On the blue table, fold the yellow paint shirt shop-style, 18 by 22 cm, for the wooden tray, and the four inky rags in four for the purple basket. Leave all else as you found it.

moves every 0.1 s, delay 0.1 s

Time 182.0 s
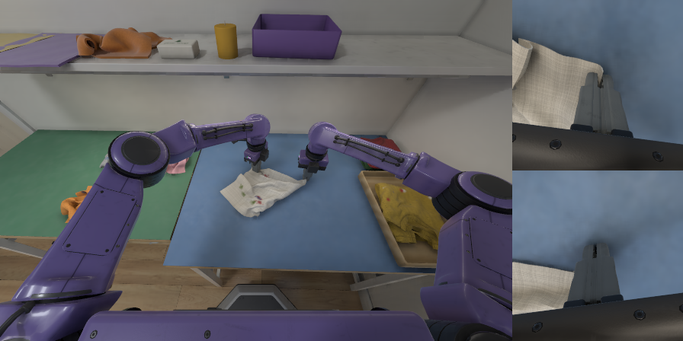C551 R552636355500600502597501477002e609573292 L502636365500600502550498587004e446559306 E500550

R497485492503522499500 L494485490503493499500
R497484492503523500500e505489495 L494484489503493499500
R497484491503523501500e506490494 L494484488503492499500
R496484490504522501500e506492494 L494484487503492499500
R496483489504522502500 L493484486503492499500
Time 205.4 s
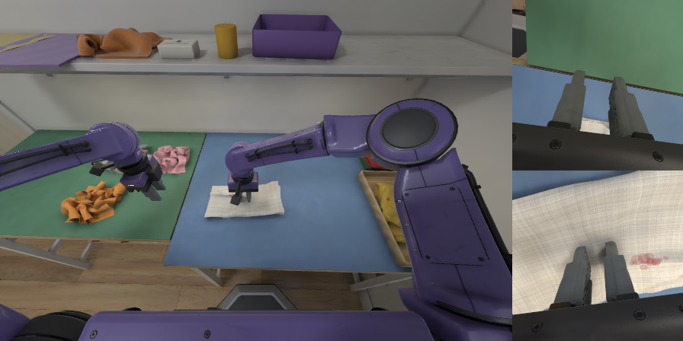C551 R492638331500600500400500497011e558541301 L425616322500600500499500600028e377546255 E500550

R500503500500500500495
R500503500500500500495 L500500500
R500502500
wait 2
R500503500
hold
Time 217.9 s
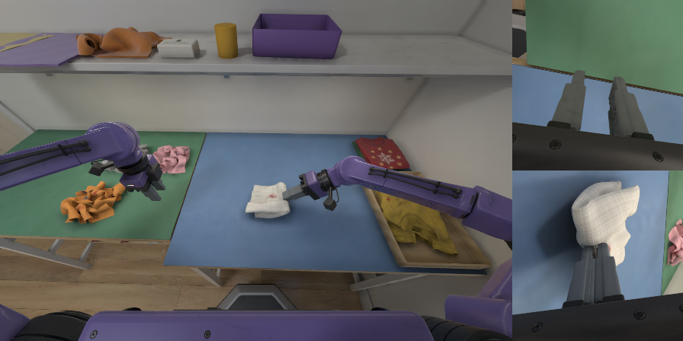C551 R529630327424565499435424499003e628572271 L425616322500600500499500600028e377546255 E500550

hold
hold
hold
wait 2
R500499500 L500498500
R500494500e500497500 L500494500e499495500
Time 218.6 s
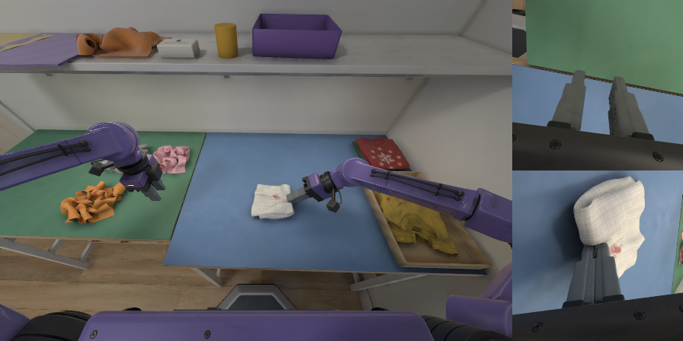C551 R531632327425567498433425499003e628572270 L425616322500600500499500600028e377546255 E500550

R500487500e500490500 L500487500e499488500
R500479500e500481500 L500480500e499480500
R500472500e500475500 L500472500e500474499
R500467500e500472499 L500467500e500472498
R500469500e500473499 L500469500e500472499
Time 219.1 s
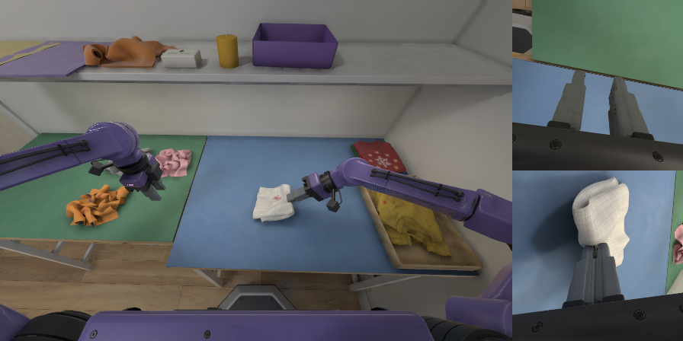C551 R531631327425567499433425498003e628572270 L425615322500600500499500600028e377546255 E500550

R500470500e500472500 L500470500e500472499
R500473500e500473500 L500473500e500473500
R500473500e500473500 L500473500e500473499
R500474500e500474500 L500474500e500474499
R500475500e500475500 L500475499e500475499
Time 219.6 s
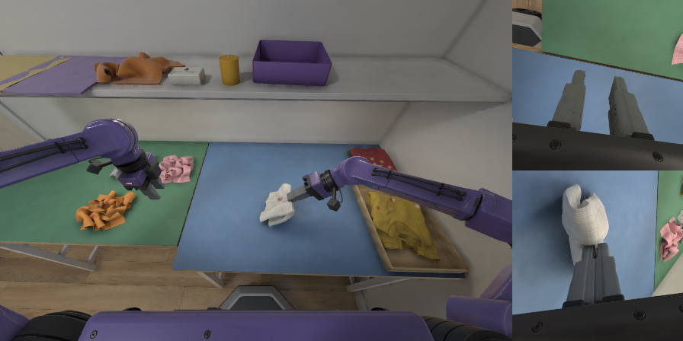C551 R531630327425567499433425499003e628573270 L425614322500600500499500600028e377547254 E500550

R500476500e500476500 L500476500e499476500
R500475499e500475500 L500475500e499475500
R500473500e500474500 L500474500e500473500
R500473500e500474500 L500474500e500473500
R500473500e500473500 L500473499e500473500
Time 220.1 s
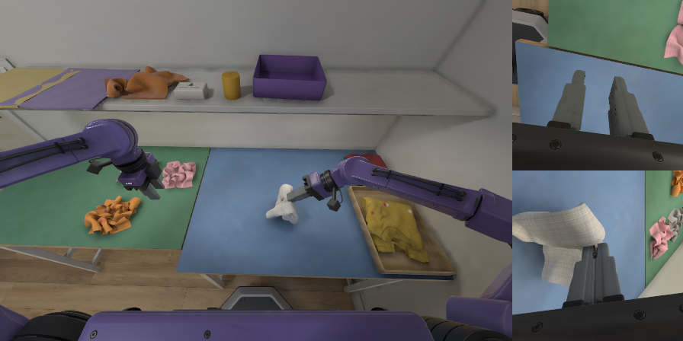C551 R531631327425567498433425498003e628572270 L425614322500600500499500600028e377546254 E500550

R500474500e500473500 L500473500e500473500
R500475500e500473501 L500475500e500474500
R500479500e499476501 L500479500e499476501
R500486500e499481501 L500486500e499482501
Le499489501
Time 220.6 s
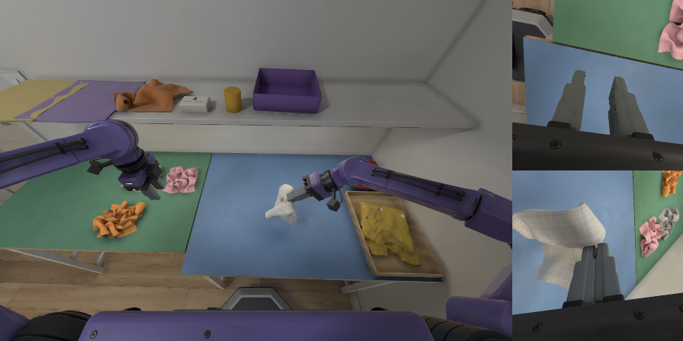C551 R531632327425567499433425498003e628573270 L425616322500600500499500600028e377547255 E500550

hold
hold
R500499500
hold
hold
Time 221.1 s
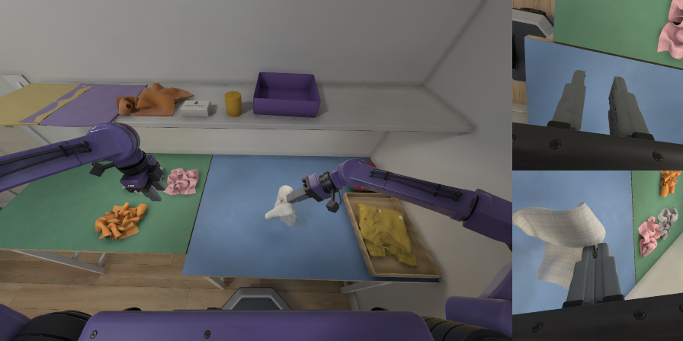C551 R531633327425567498433425498003e628572270 L425616322500600500499500600028e377547255 E500550

hold
hold
hold
hold
hold
